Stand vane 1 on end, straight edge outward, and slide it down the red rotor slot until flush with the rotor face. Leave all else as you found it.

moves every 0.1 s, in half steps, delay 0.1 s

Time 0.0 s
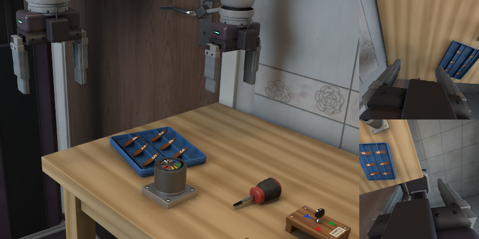C523 R447570456500600501419500441094e419454481 L530579491500600500419500441094e500468524

R497498501 L497498501
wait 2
Re497504501 L499496502e499504502
Re494506504 Le497506503
R499496502e493508506 Le496508505
Re493508508 Le496508505
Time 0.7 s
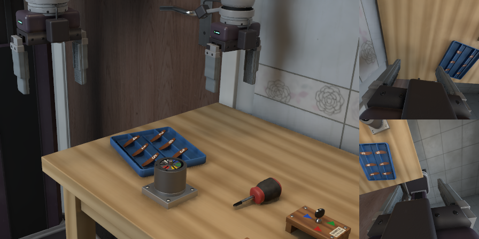C523 R447570456500600501419500441094e418455481 L531578491500600500419500441094e500468524

Re491510507 Le494510504
Re491512507 Le493510506
R497498501e490512509 Le493512506
Re490514509 L498496499e493512506
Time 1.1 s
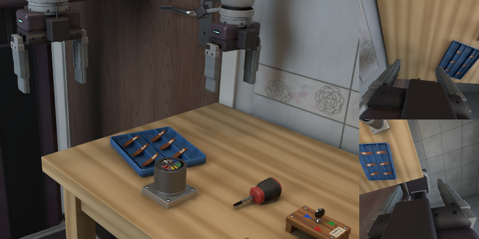C523 R448570456500600500419500441094e416456483 L530578491500600500419500441094e498470526

Re490514509 Le493512506
Re491514507 Le493512506
R497498501e491514507 Le495514507
Re491514507 Le493514506
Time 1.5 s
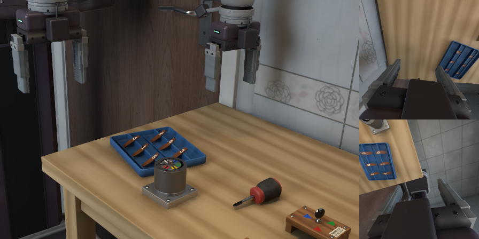C523 R447570456500600500419500441094e414459485 L530578491500600500419500441094e497472527

Re490516509 Le493514506
Re491516507 Le493516506
Re490516509 Le493516506
Re491516507 L500498500e493516506
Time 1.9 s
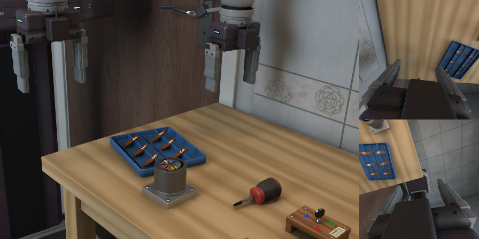C523 R447570456500600501419500441094e412461487 L530578491500600500419500441094e495474529

Re491516507 Le493516506
Re493516508 Le493516506
Re493518508 Le493516506
Re491518507 Le493516506
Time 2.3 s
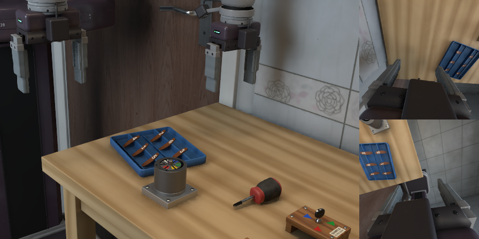C523 R447570456500600501419500441094e410464489 L530578491500600500419500441094e494477531

R497500501e491518507 Le493516506
Re491518507 Le494516504
Re491518507 Le494516504
Re493518508 L498500499e494518504
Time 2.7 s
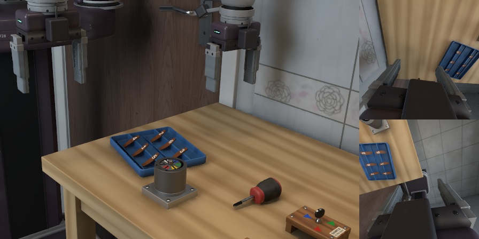C523 R447570456500600501419500441094e407468491 L530578491500600500419500441094e492480532

Re493518506 Le494518504
Re493518506 Le494518504
Re493518506 L499498502e495516507
Re494516504 L499500502e496516505
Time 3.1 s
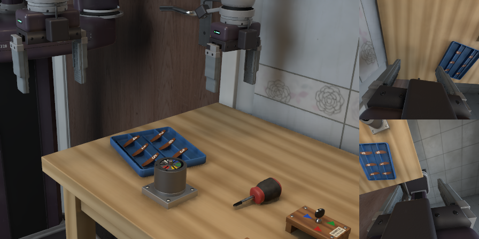C523 R447570456500600501419500441094e405471493 L530578491500600500419500441094e491483533

R497500501e497510503 Le497510501
Re501504498
Re501502498 Le501502498
hold
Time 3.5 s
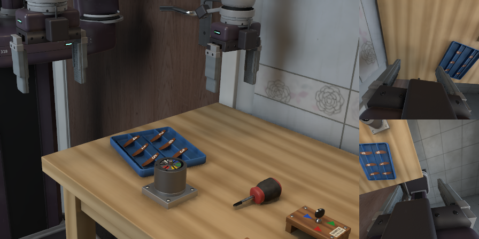C523 R447570456500600501419500441094e404473494 L530578491500600500419500441094e490485534

hold
hold
L496498499496502494500
L493498495490502487493
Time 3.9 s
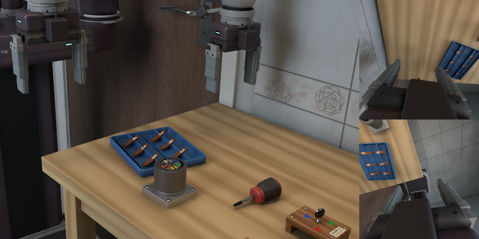C523 R447570456500600501419500441094e404474494 L530579491502600499419501442094e490484534

L489496489480504479500
L488496482471508471494
L484496476463510464500
L482494475459510462493
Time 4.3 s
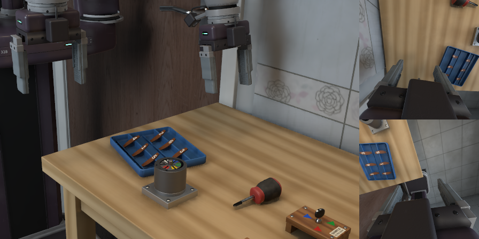C523 R447570456500600501419500441094e404474494 L529578488517597483417505445081e485480537

L482494480465512469500
L484494485475512477500
L486496486481510484500
L486496486483510484500
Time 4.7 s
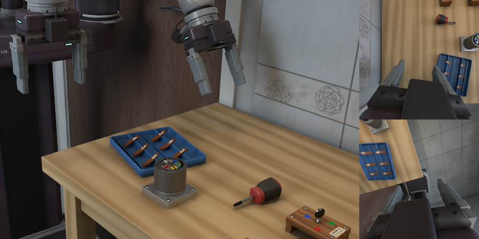C523 R447570456500600501419500441094e405474493 L526578484534585460414510450074e478476542

L482498486482516480494
Re500498500 L476500484482530475500e455562553
Re501498498 L471502482485544472493e470554542
L467504480492556473500e494526521
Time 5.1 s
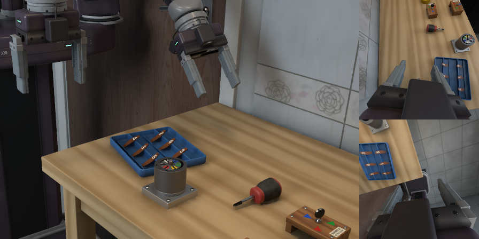C523 R447571456500600501419500441094e405473493 L523577480538574445410518461060e471485550

L466506482499560476493
L467510485504560478500
L467512487506560479494
L465510486506560479500
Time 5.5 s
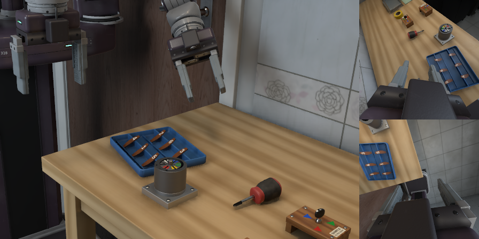C523 R447571455500600501419500441094e405473493 L516579475522568430407537507048e473487550

L467510487506562481493
L467510487504562480500
L466512488501564481493
L466512488499566482500
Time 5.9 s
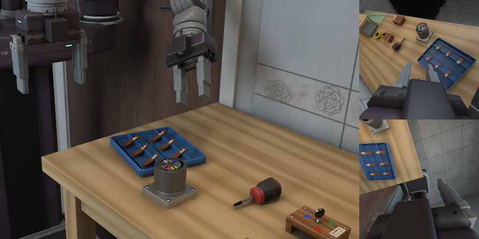C523 R447570456500600501419500441094e405473493 L509581472500569428426549547034e479488546

L466512488494566487500
L466512488491566490500
L467512491490566494500
L468510494489568496500
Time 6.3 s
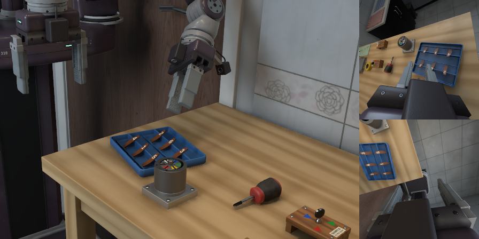C523 R447570456500600501419500441094e405473493 L503584470475568431455556570034e485492543

L468510494491568496500
L471512497491566494500
L471512497494568493500
L472512500496568494500
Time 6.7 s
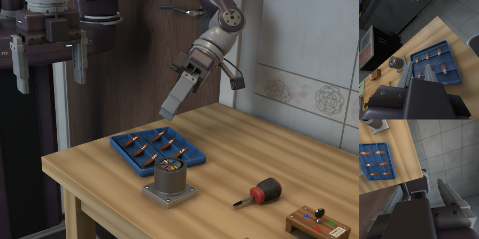C523 R447570456500600501419500441094e405473493 L496587468444566450501561579034e493503534

L476514501499568493500
L477516504501568492500
L479516504504568489500
L481516503506568485500
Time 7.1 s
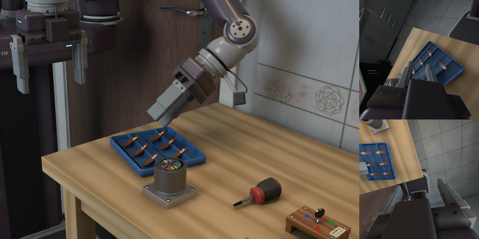C523 R447570456500600501419500441094e405473493 L492590469432570478538560571034e495511527

L483516504509566484500
L488516504511558483500
L490512503510544485500
L492508503507530488500
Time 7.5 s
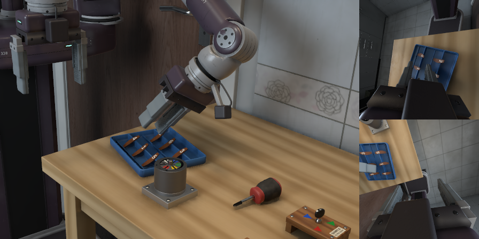C523 R447570455500600501419500441094e405473493 L489594469440578516574547548034e490524514

L495504502503516493500
hold
hold
L499498502500500500500
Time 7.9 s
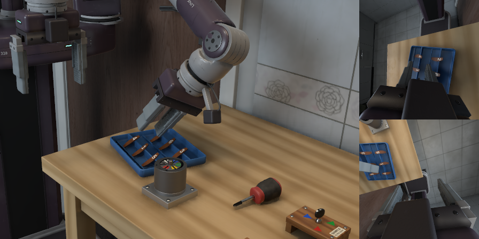C523 R447570456500600501419500441094e405473493 L489595469444580521579544543034e489525512

R499498502
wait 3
L497496503
L496496505
hold
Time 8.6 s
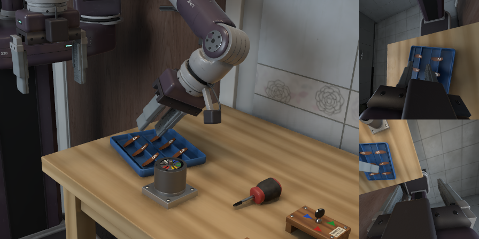C523 R447570456500600501419500441094e405473493 L489595469444580522579544543034e489525512

hold
hold
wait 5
L500502500500500500495
L498506499
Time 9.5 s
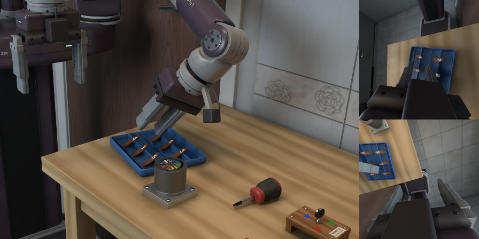C523 R447570456500600501419500441094e405473493 L489594470444580522579544543034e489525512

L497514497499498502495
L497520497
L495522496497498501495
L491520494
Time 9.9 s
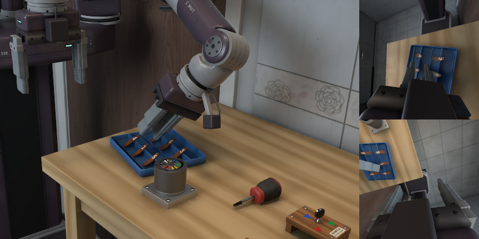C523 R447570456500600501419500441094e405473493 L489597469443579521578545544024e489528512

L490516494
L489512496
L492508499500500500500
L494504500
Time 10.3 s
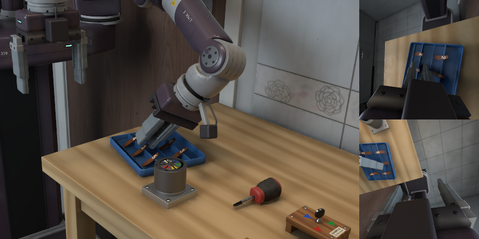C523 R447570456500600501419500441094e405473493 L487601467443579520578545544019e488531511

L494500498
L494496498
L492490499
L490484498
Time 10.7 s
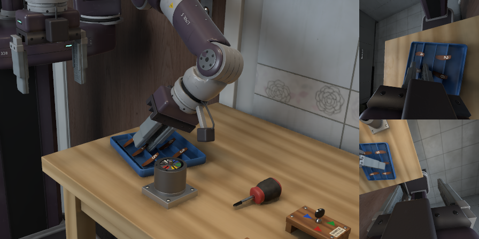C523 R447570456500600501419500441094e405473493 L486602466442579520578545544019e488532511

L489484496
L488486497
L492490499
hold
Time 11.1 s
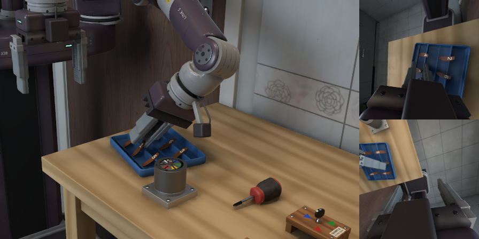C523 R447570456500600501419500441094e405473493 L484599465443579520578545544019e486529510

hold
L499498502500500500495
hold
L499498502500500500495
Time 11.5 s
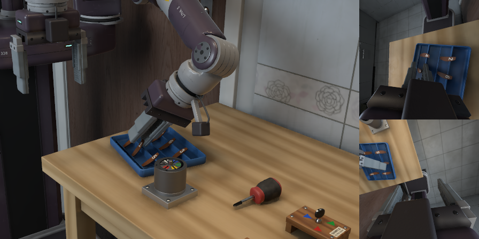C523 R447570456500600501419500441094e405473493 L484599465442579520578545544014e486529510

hold
hold
L499496502500500500497
L499496504500500500497
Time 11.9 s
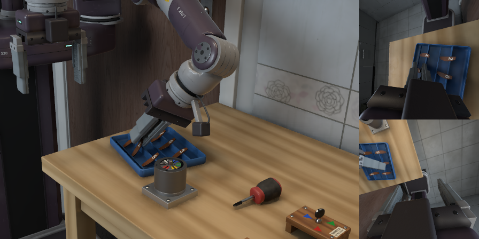C523 R447570456500600501419500441094e405473493 L484599465442579520578545544012e487529510

L499498504500500500497
hold
L499498502500500500497
hold
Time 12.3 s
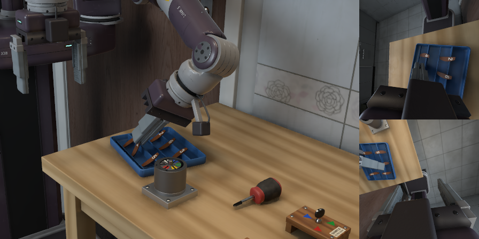C523 R447570456500600501419500441094e405473493 L484599465442579520578545544002e487529510

hold
L499490502
L500478500
L503458499
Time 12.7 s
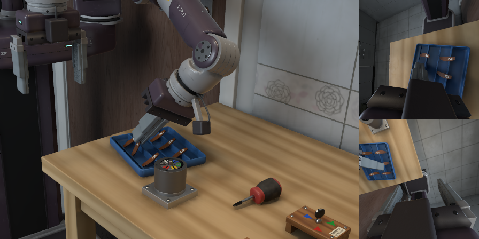C523 R447570456500600501419500441094e405473493 L484597465442579520578545544001e487528510

L506446496501496498500
L509444489505482493500
L509450478511466489500
L512460466517450485500
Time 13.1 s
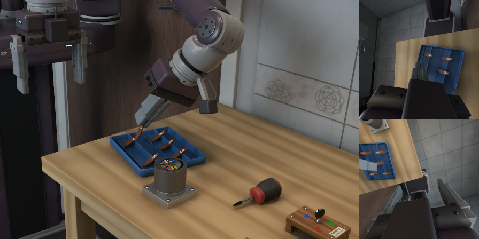C523 R447570456500600501419500441094e405473493 L486586462443581516573540555001e487522511

L513472458518438481500
L512476453520432482500
L513476451519428484500
L513480451517426485500
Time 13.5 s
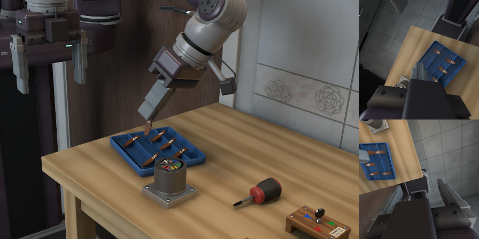C523 R447570456500600501419500441094e405473493 L488581454448585504547525584001e486519511

L515482452515426489500
L514486454514426493500
L515488452513424494500
L515488452512424498500
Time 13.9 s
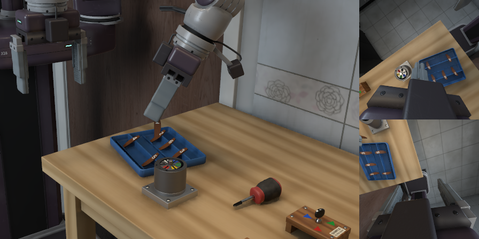C523 R447570456500600501419500441094e405473493 L492578444456589487498513599001e485516511

L515490452510424502500
L515494452507424503500
L515496452507424505500
L513498456503428508500
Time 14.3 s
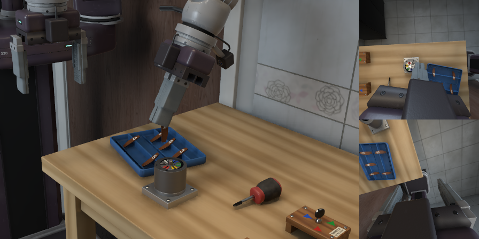C523 R447570456500600501419500441094e405473493 L495576433466590472446506584001e484515510

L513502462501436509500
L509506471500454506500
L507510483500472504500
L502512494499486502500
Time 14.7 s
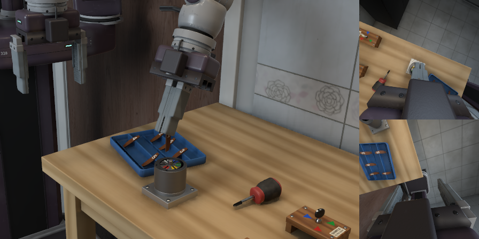C523 R447570456500600501419500441094e405473493 L498578425474588461416500555001e483516509

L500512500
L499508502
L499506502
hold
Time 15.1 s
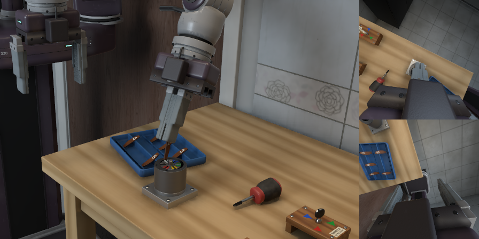C523 R447570456500600501419500441094e405473493 L498580425475588460415500553001e483517509

hold
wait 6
L501498509
L505496515500502500500
L509496521
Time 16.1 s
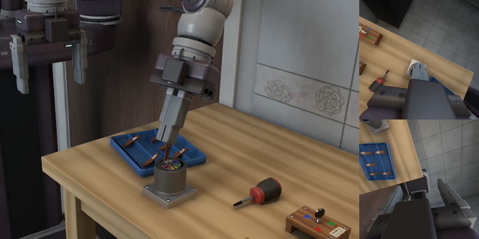C523 R447570455500600501419500441094e405473493 L498580426475588460415500553001e483515510

Re501500498 L512498524e506492513
L512498524500502500500
L509500521
L505504515
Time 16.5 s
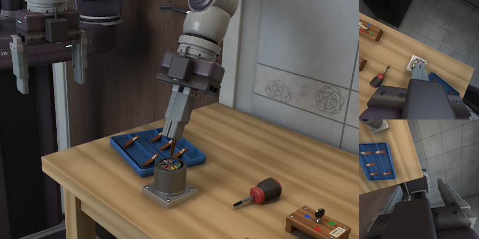C523 R447570456500600501419500441094e405473493 L500580429474588460416500554001e484514512

L503510510
L500510504
L498508499
L495504496
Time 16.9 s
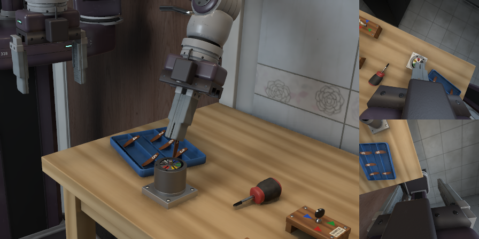C523 R447570456500600501419500441094e405473493 L501582431474588461416500554001e485513513

L493500495
L493498495
L492496493
L492496493
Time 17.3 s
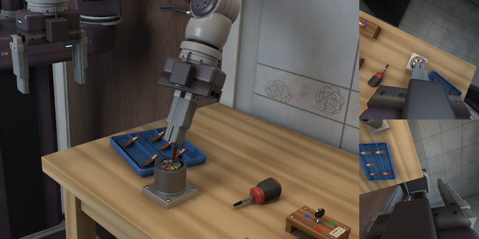C523 R447570456500600501419500441094e405473493 L501583430474588461416500554001e484515512

L492498493498500499505
hold
L496496499
L499492502
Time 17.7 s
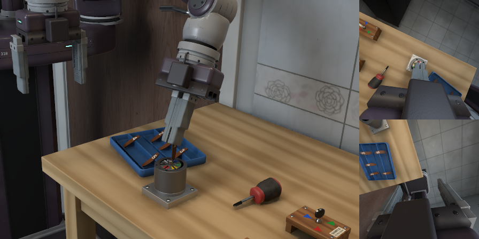C523 R447570456500600501419500441094e405473493 L500583429475588461416500554001e484515511

L500486504
L499484504
L496484499
L491488490
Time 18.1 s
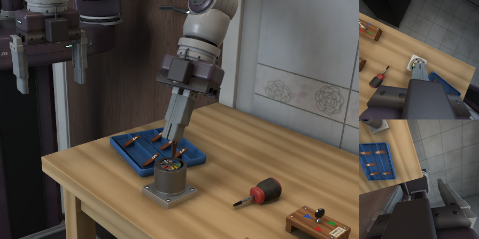C523 R447570456500600501419500441094e405473493 L500581429475588460416500554001e484514512

L486494486
L487500484
L490500487
L494502493
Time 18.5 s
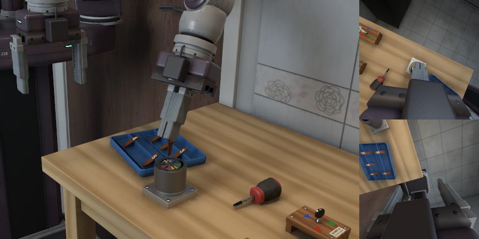C523 R447570456500600501419500441094e405473493 L498579426475588460416500554001e483516510

hold
hold
hold
hold
